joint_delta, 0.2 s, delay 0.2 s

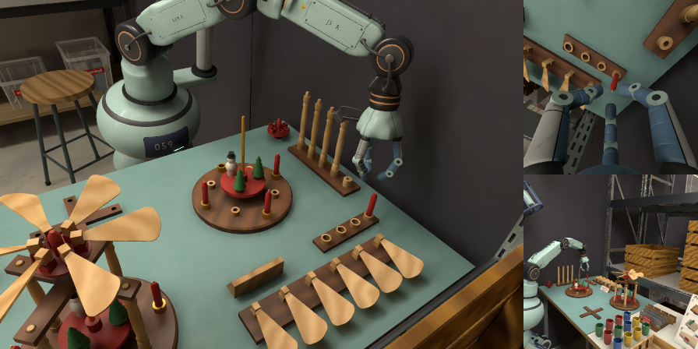R joints -27 48 51 -16 66 -59, 614 274 938, 18 -10 -98, -1 99 -10, 27, tips 0 -21 146, 19 11 147, -19 11 147. Torso joints 236. Base. Camera 1016 -296 1432, -65 44 -62, 54 84 4

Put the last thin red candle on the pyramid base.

R500549422497522483500i500500500m500500500 B500500500
